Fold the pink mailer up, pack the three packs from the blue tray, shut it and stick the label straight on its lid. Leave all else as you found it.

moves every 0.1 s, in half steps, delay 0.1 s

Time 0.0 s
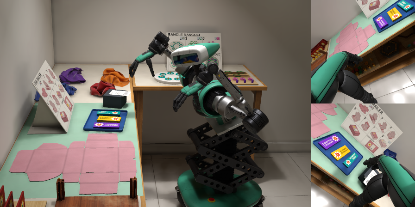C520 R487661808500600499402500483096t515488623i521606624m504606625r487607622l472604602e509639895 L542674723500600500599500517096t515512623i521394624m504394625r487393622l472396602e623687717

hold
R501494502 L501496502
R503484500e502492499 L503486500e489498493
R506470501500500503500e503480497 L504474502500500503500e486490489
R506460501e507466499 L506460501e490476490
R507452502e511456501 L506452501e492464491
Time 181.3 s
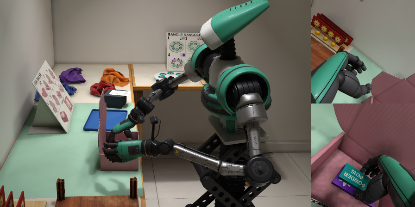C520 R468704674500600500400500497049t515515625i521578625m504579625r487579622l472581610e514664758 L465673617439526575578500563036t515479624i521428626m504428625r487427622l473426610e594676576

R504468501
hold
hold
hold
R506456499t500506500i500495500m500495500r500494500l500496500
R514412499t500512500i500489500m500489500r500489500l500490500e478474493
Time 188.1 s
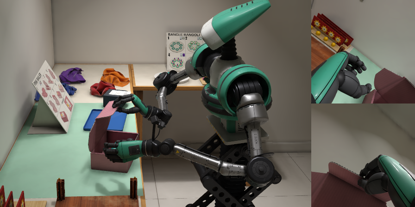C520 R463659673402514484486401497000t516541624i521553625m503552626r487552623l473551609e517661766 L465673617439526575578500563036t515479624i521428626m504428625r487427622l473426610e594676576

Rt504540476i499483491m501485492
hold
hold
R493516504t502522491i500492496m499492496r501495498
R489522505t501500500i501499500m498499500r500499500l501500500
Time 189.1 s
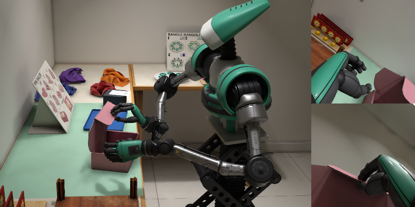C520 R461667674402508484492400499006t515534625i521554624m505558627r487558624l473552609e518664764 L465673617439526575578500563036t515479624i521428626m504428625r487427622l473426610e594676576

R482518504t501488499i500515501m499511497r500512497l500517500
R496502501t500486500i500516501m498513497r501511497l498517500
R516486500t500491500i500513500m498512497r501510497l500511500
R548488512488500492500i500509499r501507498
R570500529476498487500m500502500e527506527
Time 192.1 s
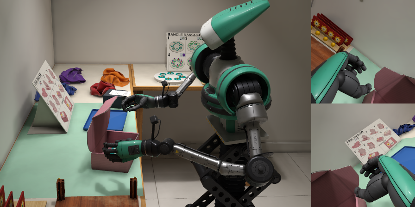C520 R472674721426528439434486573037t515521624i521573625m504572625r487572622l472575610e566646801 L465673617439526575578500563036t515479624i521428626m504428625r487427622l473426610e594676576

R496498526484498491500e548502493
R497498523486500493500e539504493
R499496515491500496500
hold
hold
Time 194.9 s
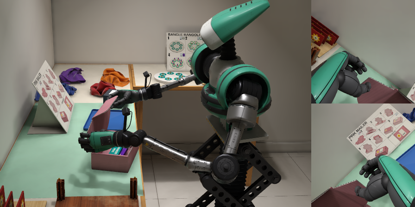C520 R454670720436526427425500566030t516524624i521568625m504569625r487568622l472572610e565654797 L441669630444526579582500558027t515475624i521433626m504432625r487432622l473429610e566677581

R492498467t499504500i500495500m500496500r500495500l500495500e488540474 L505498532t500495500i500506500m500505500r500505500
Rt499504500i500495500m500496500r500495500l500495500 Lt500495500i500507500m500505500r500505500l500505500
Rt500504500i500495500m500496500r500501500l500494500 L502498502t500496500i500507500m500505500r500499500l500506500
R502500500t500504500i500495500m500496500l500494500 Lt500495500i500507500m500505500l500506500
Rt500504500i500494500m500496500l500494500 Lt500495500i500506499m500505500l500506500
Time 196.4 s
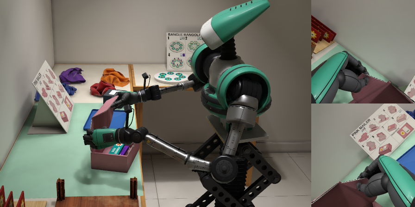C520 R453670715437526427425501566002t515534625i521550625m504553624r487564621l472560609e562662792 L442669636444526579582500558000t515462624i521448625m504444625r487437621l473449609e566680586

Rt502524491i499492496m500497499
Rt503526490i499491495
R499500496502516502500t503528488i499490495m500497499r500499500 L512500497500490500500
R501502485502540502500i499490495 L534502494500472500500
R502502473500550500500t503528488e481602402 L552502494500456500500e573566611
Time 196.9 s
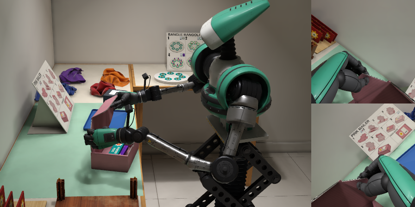C520 R453670714432526431429500570000t515535624i521549625m504551624r487562621l472560609e562664791 L443669636441526577579500561000t515462624i521448625m505445625r487438621l473449609e567681588

R502500465500538500500t503527489m500496498r500499500 L557504499500446500500e575558630
R495500462500520500500t503524490i499488494m500493496 L553502508500446500500e563540621
R491500461500504500500 L547502518500454500500i498514494r501502500e548522600
R488500458t503521491i498486493m501490495r500499500l501499500 L541502526500462500500e535512580
R487500454498494500500 L533502536500464500500t503481491i499515493r500501500e520504569
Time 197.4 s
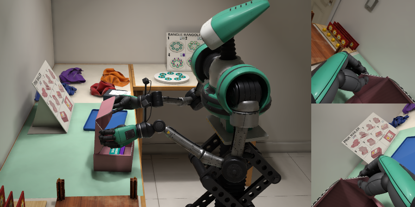C520 R452670707419527448446500584000t515540623i522551625m504554624r487561620l472560609e558681773 L455670636415526546548500588000t515459623i520447625m505445625r488438621l473449609e582693615

R486500450498494500500 L525502539502466500500e503502559
R486502450i503485494m500493497r500499500 L514500544502470500500e488498546
R489504451500500500500 L503498547500478500500t501479491m500502499r500501500e473498527
R491502453500502500500 L492496547500488500500e461496511
R496500458500502500500t500522491i499485494r500499500 L491498541500496500500t498477490i494516493m499500500e465498500
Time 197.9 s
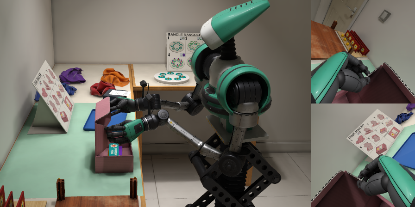C520 R450670697419526448446500584000t517539624i522553626m505552624r487560620l473560609e553685764 L459670643406526522523500597000t519462624i526446626m505447623r488439621l473449609e582693627

L493498532
Rt498520491m500492496 Lt498479491i494523491m500507497r500501500
R503498485498494500500
L498502517500508500500t500480492m502510496
hold
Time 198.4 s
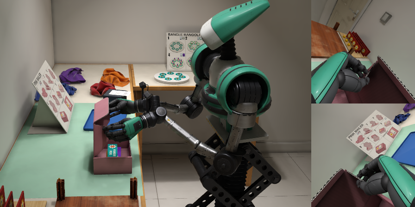C520 R449670694417526450448500586000t518540624i524554626m504553625r487559620l473560609e551687758 L458669645405526518519500598007t517462624i521439628m504441626r488441621l473449609e577693628

Rt496520492r500499500
hold
L499502515
R508502482 L505504511500510500500e504500481
R517504478498496500500 L510508510e505502468
R525506474498498500500 L514508507500512500500e505502460
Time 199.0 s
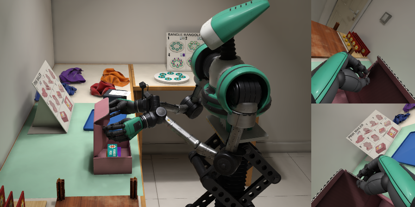C520 R450670693417526450448500586000t518540624i524554626m504554625r487558620l473560609e551687758 L458670645405526519519500598007t517463625i521440628m504441626r488441621l473449609e577693627

R524504472t496519491i495483492m500491495r500499500 L514510507e506502464
L509508510502512498500e504500474
R506502482500494500500 L501508514502510498500t499479491i498525490m500509496r500501500
Rt499517493m502488494
R501506485
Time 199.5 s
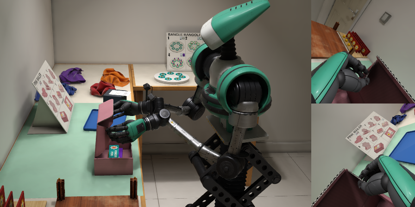C520 R454671691416526452451500587000t514540623i518555626m503555625r487557620l473560609e553688756 L461670644405525521522500598008t516463625i522439628m505442626r488441621l473449609e579693621

hold
R505508485500496498500 L502506516500510498500m500507498r500501500
R512512483500502498500 L508510517500514498500e506498472
R520516481498508498500 L514514517500516498500e509498457
R522518481498510498500 L518518516500518500500e509496451
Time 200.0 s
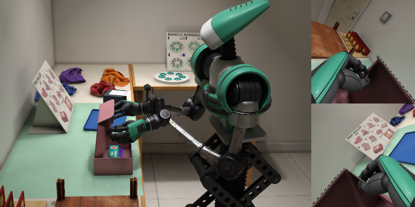C520 R455671691415526455453499588000t514540623i518555626m504555625r487557620l473560609e554689755 L462671644406525522523500597007t517463625i523439628m504442626r488442621l473449609e580693619

R523520482499512496500 L518520514500518498500e512496456
R521522485499512496500 L516520515500518498500e516496463
R515518486499508496500 L510518516i496527489m501505497r500501500e513496476
R508514488i502481492r500499500
R502508491
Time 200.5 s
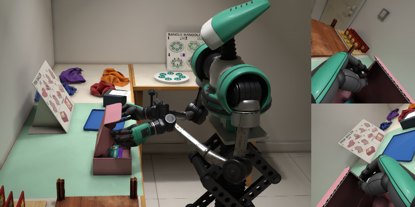C520 R460674690409525466465499594000t513540623i518555626m504555625r487557620l473560609e557691748 L467674644407524529530501596007t515463624i523438628m504444626r488443621l473449609e584693611

hold
L499506515
R500506492
R508514492 L507516513m500504498r500501500
R517522492 L515524511
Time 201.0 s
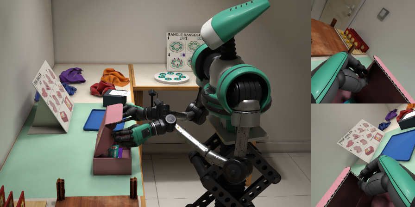C520 R460675690409525467466500594000t514539624i520555626m505554625r487556620l473560609e557691748 L467675644408525529530501595007t515463624i520439628m505444625r488444620l473449609e584692611

R522528491 L521532510
R521530491 L519534510m500502500
R519532492 L516536509
R517532492 L514536507
R515534493 L512538508
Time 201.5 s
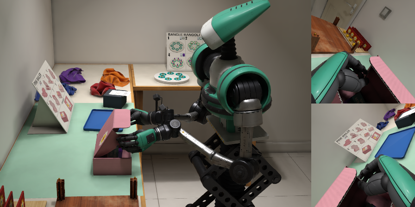C520 R466680691409525467466500594000t514539624i521555626m505553624r487556620l473560609e562691750 L472681645408524530531501595005t515462624i520440628m505445625r488445620l473449609e590692609

R512534491 L510536506
R508524492 L506526507t501481492i500526489m500504497r500501500
hold
hold
Lt500481492i500527488m500501500
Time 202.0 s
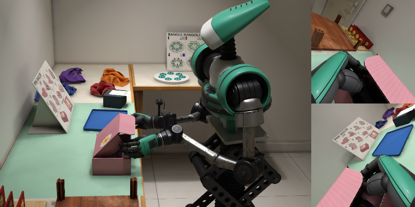C520 R468685690409525466465500594000t514538624i521554626m505552624r487556620l473560609e565691751 L474686645408525530532500595002t515462624i519441627m505449623r488445620l473449609e594692608

hold
Rt500510497i500490497m500495497 L499502504i500525490m500501500r500501500
R498502498t501500500i500502500m500501500 L502500498500500498500t504485494i499509497l500501500
R498500502t500499500i500503501r500501500l500501500 L503500493500496500500t504484493i498509496l500498500
R499498504t500499499i500504500m500502500r500502500l500502500 L502500491500494500500t504483493i499510496l500499500e498500498
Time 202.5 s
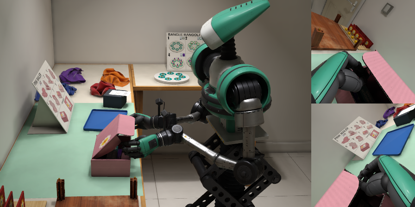C520 R468685690410526465464500593002t514537624i521554626m504553624r487556620l473560609e565691752 L474686644408526530531500595000t514456622i521450625m504449623r488446620l473449609e594691608

R510494506t499498500i500503500m500502500r500503500l500503500 L502502491500494500500t503489496i499509496m500501500l500501500
R527490510t500497500i500503500m500503500r500504500l500504500e513494520 L504500491500494500500t503489496l499499500
R542488515t500492500i499510499m500510501r500509501l500509500e523492528 L505500493500494500500t503488495i498510496
R549486517t501487500i500514499m500515501r500511501l500512500e527490529 Lt503494498i500506498m500500501r500499501
R533490536t501483500i500517499m500516501r500517501l500515501 Lt502502500i501502499m500498501r500498501
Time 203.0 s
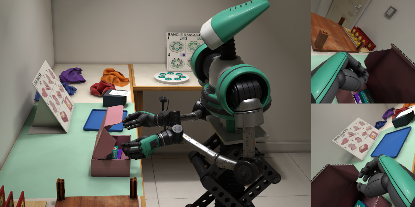C520 R475682693410526465464500593020t514529624i521565625m504563625r487566621l473570609e568690757 L475687642407526526527500596000t514456622i521449626m504448624r488446621l472447609e594692608

R505496569t501482500i500517500m500517500r500519500l500518500 Li501502499
R473494586508492492500t500485500i500514500m500516500r500516500l500514500 Lt501501500
R449482580524474480500t500491500r500508500l500507499e470442603
R430468551536460469500r500502500l500500499e434434597
R417458523543454463500l500499500e408436574
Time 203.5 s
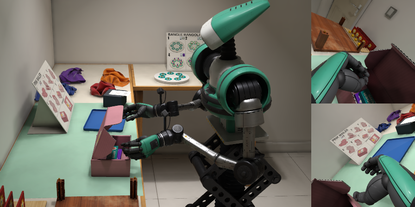C520 R469680709417537459453494588059t515510624i521584625m504583625r487586622l472588609e568682773 L475687642407526526527500596000t514459623i522450625m504446625r488444621l472447609e594692608

R417446496545452463500e390446540 Li499502500
R429440475545452463500e380456513 Lt501498500
R451436456545452463500e374462488
R476436440545452463500
R498444429545452463500
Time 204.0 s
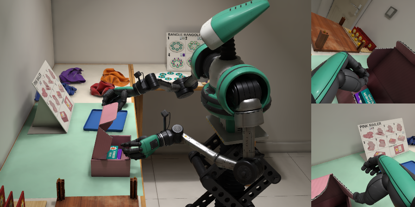C520 R454667702457579456417484553060t514509624i521584625m504584625r487585622l472587609e535667778 L475687643407526526527500596000t514459623i521450626m504446625r488444621l472447609e594692608

R510456420544452461500 Li500502499
R517470414546450461500
R522486409545450463500
R526498408545452463500
R532506408543454463500e426446410
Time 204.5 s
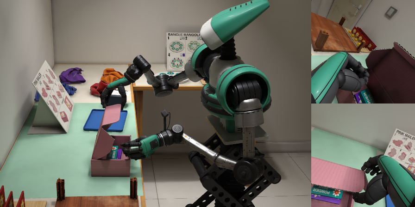C520 R460661684496598480401498514061t515509624i521585625m504585625r487585622l472587609e513660761 L475687642407526526527500596000t514459623i521450625m504446625r488444621l473447609e594692608

R539514411533462472500e442438433
R547526419517480486500i500499501m500499501e463446463
R542528441i500498501m500498501e479466482
R524520470t502503501m500500501r500498500l500498500e492486494
Rt501511500i500493500m500498500r500495500l500495500
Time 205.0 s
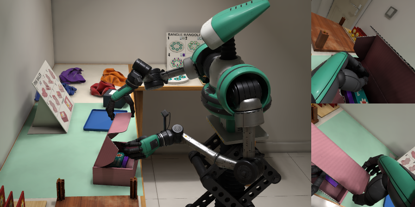C520 R470665667512599502401512495068t514505624i520588625m504587625r487585622l472587609e501648746 L475687642407526526527500596000t514459623i521450625m504446625r488444621l472447609e594691608

Rt501520499i500488500m500496499
Rt502529497i500484499m500492499
R499506506t503535495i500479499m501490499 L501498494
R497500542t506543490i500472497m501486498e510492543 L505492476500506500500t501503501i500496501m500496501r500496500l498495501
R494494579496504499500i499471495m500487497e522492577 L509486457500510500500t501513501i501486501m500488501r500490500l501490501
